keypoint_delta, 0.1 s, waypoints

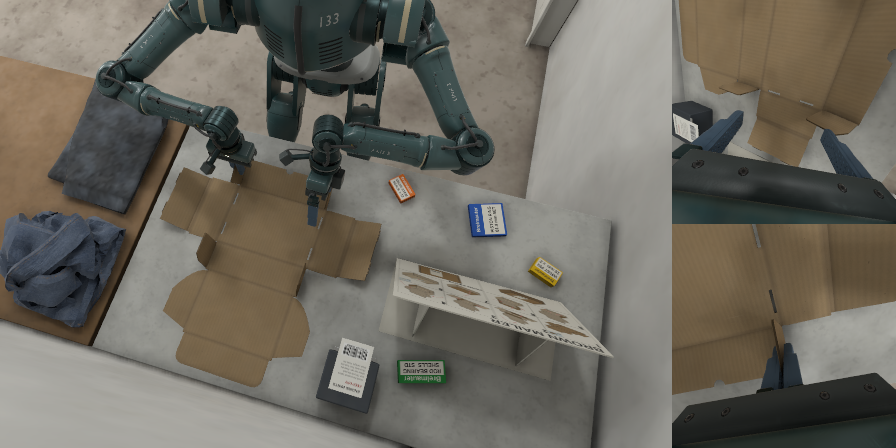R -279 1093 539, -2 100 -5, -95 0 30, 2. L -56 1001 402, -12 93 -35, 27 37 89, 108. Base. Camera 1951, -2 94 33, 100 2 0

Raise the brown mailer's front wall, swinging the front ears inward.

R480502436525487592534487589 L500501501499501503502502501 B500500500
